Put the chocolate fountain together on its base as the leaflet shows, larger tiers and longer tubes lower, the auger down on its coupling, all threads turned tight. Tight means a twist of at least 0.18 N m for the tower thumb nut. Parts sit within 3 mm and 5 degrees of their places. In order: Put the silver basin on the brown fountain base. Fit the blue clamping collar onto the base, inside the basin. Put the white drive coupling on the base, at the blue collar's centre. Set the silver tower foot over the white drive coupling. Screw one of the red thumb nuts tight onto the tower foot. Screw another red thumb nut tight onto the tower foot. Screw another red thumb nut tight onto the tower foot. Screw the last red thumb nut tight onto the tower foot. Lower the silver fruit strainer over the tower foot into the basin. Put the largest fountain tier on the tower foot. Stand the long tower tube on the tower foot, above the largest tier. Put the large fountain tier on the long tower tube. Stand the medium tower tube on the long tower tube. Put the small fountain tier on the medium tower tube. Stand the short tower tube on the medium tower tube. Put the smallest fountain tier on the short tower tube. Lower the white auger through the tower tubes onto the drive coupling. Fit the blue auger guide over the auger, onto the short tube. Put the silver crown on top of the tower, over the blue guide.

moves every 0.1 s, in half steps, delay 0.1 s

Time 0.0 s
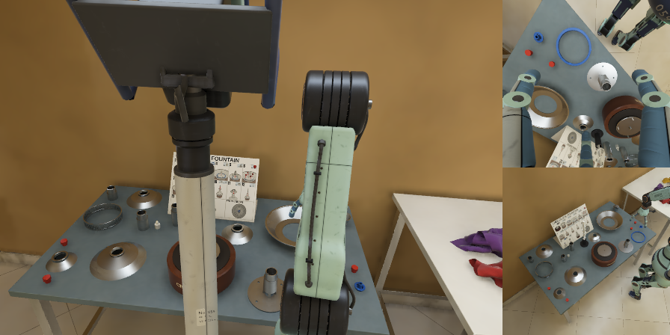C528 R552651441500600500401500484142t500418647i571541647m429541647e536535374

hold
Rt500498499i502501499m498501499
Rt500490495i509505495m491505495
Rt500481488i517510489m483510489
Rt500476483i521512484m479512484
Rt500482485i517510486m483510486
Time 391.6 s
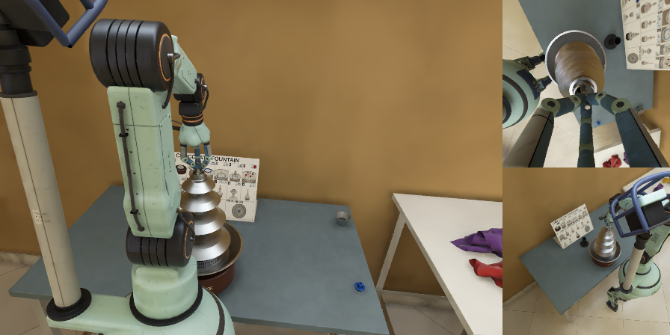C528 R463612463502599513579490560002t500492646i508505646m492505646e458520373

hold
R500498500
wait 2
R500500500
R500502500
R500506500501500501500
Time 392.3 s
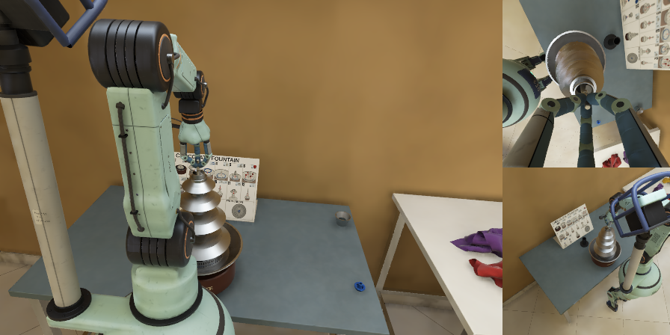C528 R463611463502599513579490560002t500492646i508505646m492505646e458520372

R500508500
R500510497
R500512497
R500510500
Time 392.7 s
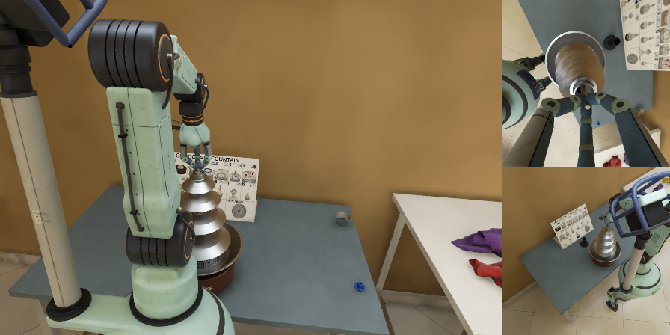C528 R462612463502599514579490560002t500492646i508505646m492505646e458520373

R500500500
hold
hold
R500500500
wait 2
R500500500500498500500
R500502500500486500500
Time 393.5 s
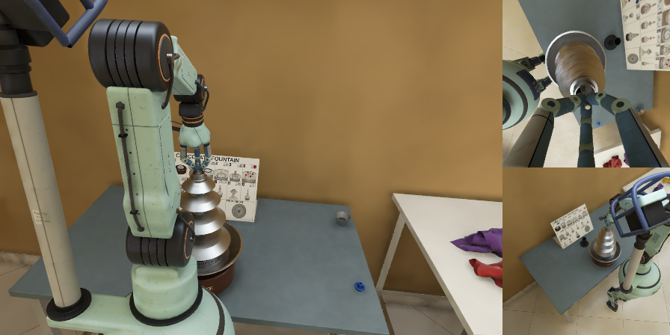C528 R462613463502599514579490560002t500492646i508505646m492505646e458520373

R501502501500472500500
R501502501500466500500
R500502500500464500500
R500502500500462500500
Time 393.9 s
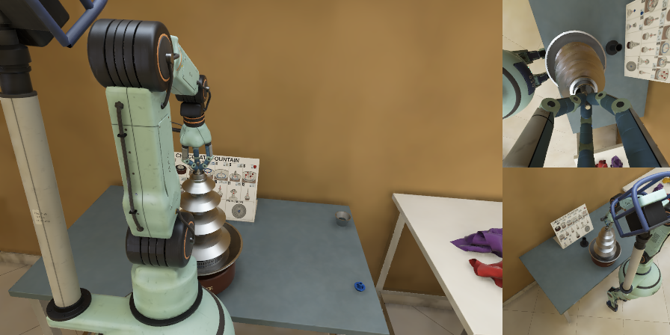C528 R463613463499599514568490573002t500492646i508505646m492505646e457520373

R500502500500462500500
R501502501500464500500
R501502501500464500500
R500502500499488501500
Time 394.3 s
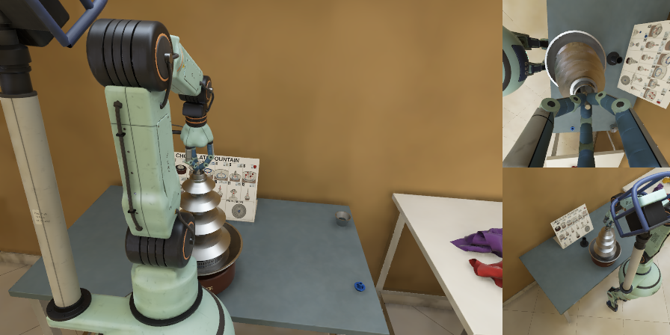C528 R463613463496599514545490589002t500492646i508505646m492505646e457520374

R499502499500518500500
R499502499500534500500
R499502499500536500500
R500502500500536500500
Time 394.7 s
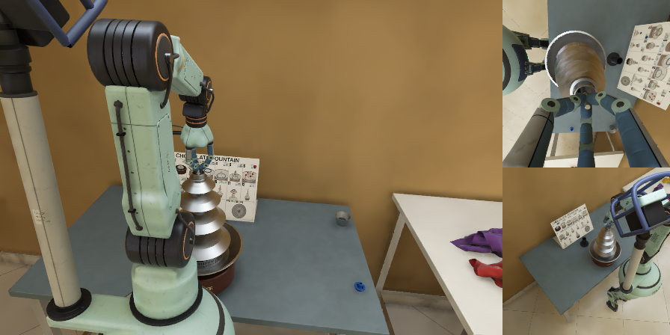C528 R463613463496599513550490586002t500492646i508504646m492505646e457520374

R500502500500538500500
R499502501500538500500
R499502501500538500500
R500502500500536500500
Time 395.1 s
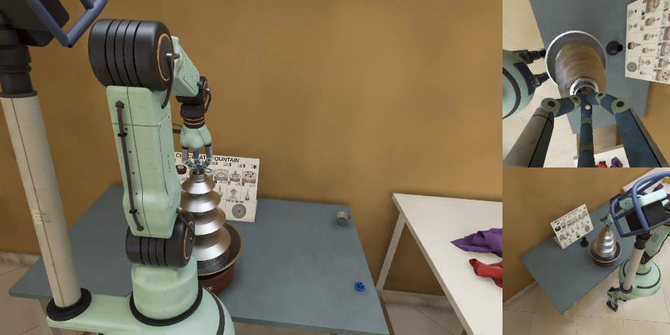C528 R463614463500599514572491568002t500492646i508504646m492505646e457520374

R500502500500536500500
R500502500500536500500
R499502501500536500500t499518489m524485481
R497502500500536500500t499517489i473491481
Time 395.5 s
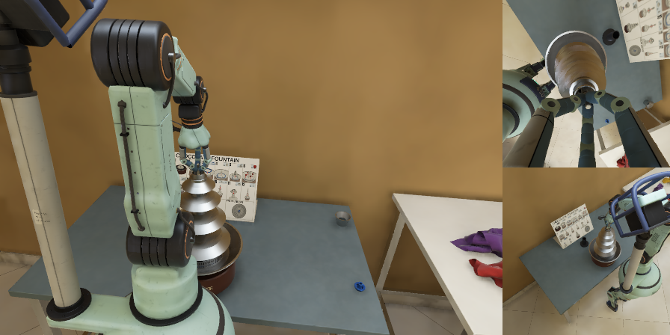C528 R463614463504599513588491546002t500493645i510500645m495507646e458520374

R499502501500536500500t500516490i476496484m517479483
R500502500501536499500
R499504501501534499500i476498485
R500504500500510500500t500515490m514478484
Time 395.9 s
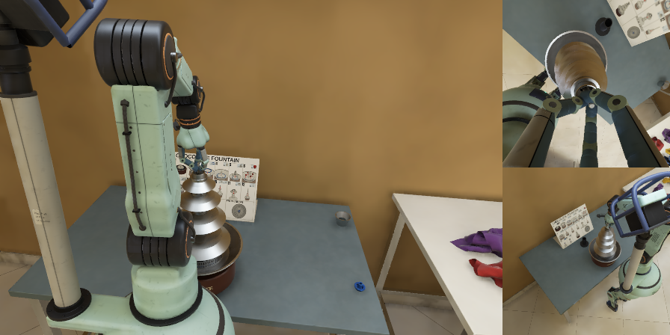C528 R462615463508599511598490520000t500496644i508493642m500510644e458519375

R501502501500482500500
R501502501501468501500i476499486m513477484
R500502500501462501500m512476484
R500502500500462500500
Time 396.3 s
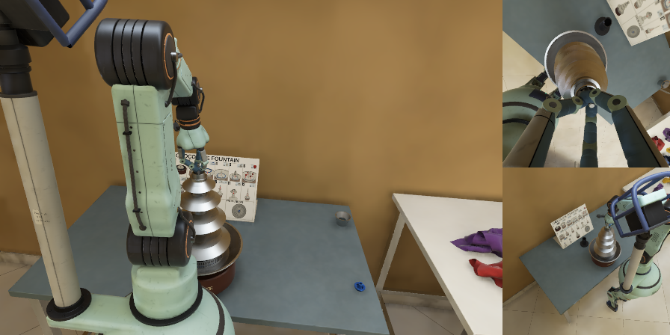C528 R462616463507599512596490525000t500496644i508493642m500509644e458519375

R501502499500464500500t500516489m512475484
R501502501500464500500
R501502501500462500500t500516490i476497485m519487484
R501504501500462500500
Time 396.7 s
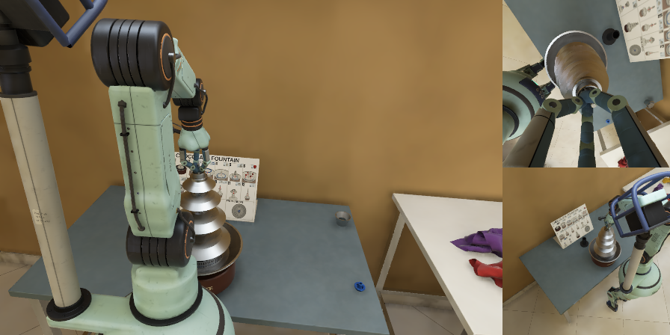C528 R462616463503599513586490551000t500496644i508493642m498503644e458520374

R500504500500466500500t500500502i496509504m494500503
R500498500500512500500
R499498501i495509502m494497502
Rt500505496i486503494m508491494
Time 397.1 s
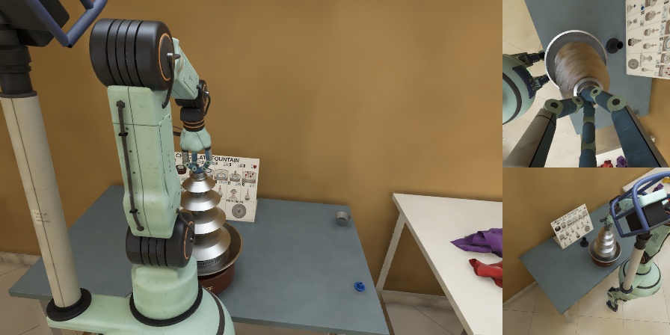C528 R463616463501599514577490563000t500495646i510495646m496507646e458520374

Rt500512491i478495485m520488486
Rt500516488i473492479m524485480
Rt500510493i480496487m517489487
Rt500503497i488501494m508493494
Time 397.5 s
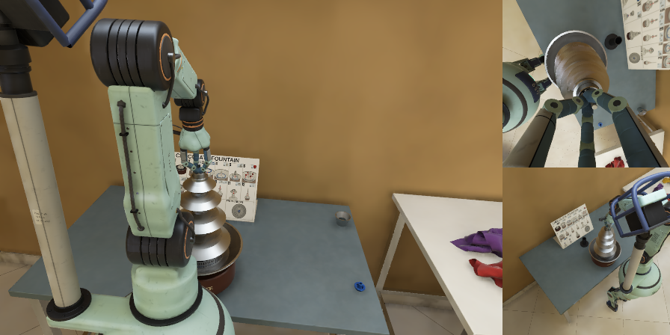C528 R462616463502599514580490559000t500497644i509498646m496506645e458520374

Rt500497500i496506499m500497499
R501498501t500496501i497506500m499499500
R501496501t500490502i503509501m494503501
R500494500t500484502i510510501m488507501
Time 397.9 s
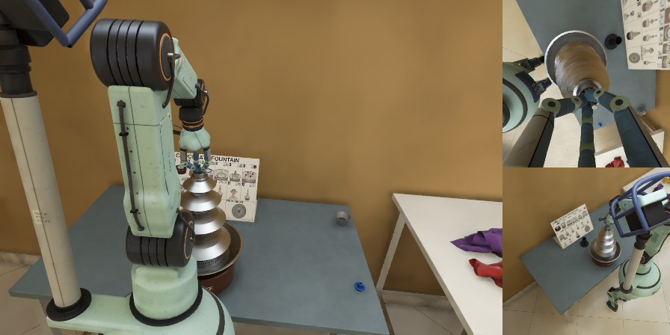C528 R462616463502599514580490559001t500494644i511500646m494505646e458520374

R500490500t500484501i512511501m487508501
R500490500i509508500m489506500
R500494500i504504500m495502500
R500496500i501501500
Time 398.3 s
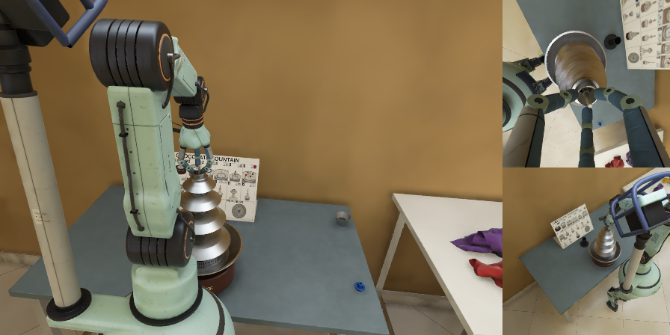C528 R462614463502599514580490559031t500477646i521511647m481513647e458520373

Rt500500501i499500500
Rm500499500
Rt500501500
Rt500501500i499499500
Rt500501500m501499500
hold
Rt500490500i508505500m492505500
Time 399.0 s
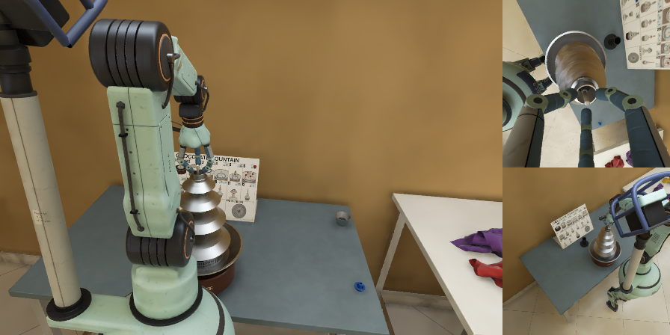C528 R462614463502599514580490559031t500477647i520512647m480512647e458520373

R501502501496500501500m491505500
R500504503490500502500
R500506506487500502500
R500508506487500502500
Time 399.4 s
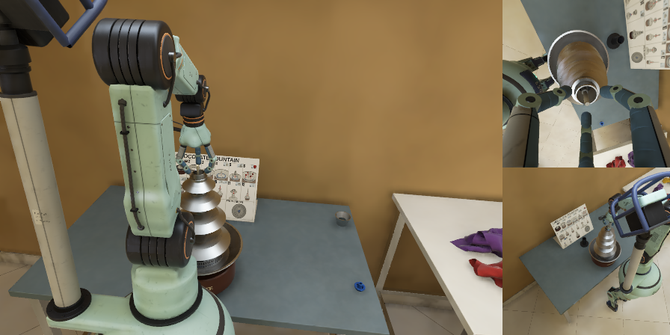C528 R462614463501600509581494559049t500467647i528516647m472516647e458519376

R501512504486500500500
R501514504487500502500
R500516503
R500516500
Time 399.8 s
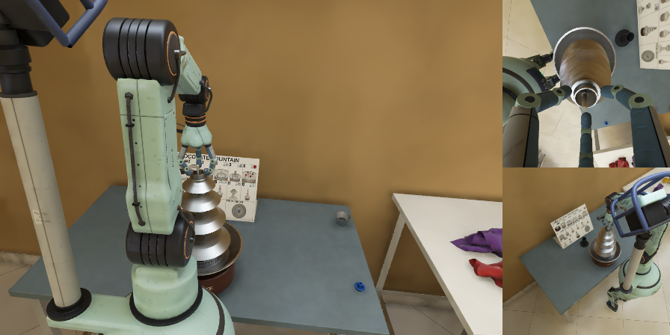C528 R463617464500600500581500559051t500467647i528517647m471517647e458520383

R499514499
R499510499
R500504500
hold
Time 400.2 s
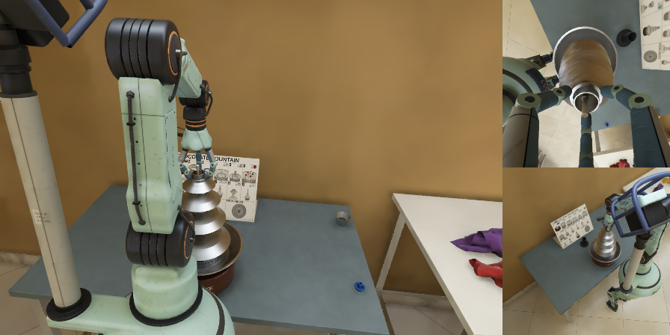C528 R463619464500600500581500559051t500467647i528517647m471517647e458520385

Rt500505500i495497500m505497500
hold
Rt500505500i495497500m505497500
Rt500505500i495497500m505497500
Rt500505500i495497500m501500500
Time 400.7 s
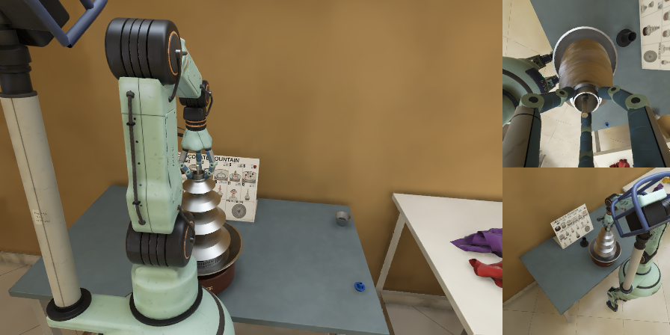C528 R463619464500600500581500559041t500471647i524514647m475514647e458520385

Rt500502500i496498499m503498499
Rt500505498i492495496m509495497
R500502500t500506497i491494495m510494496
Rt500505497i492495496m508495496
Rt500505498m508496497
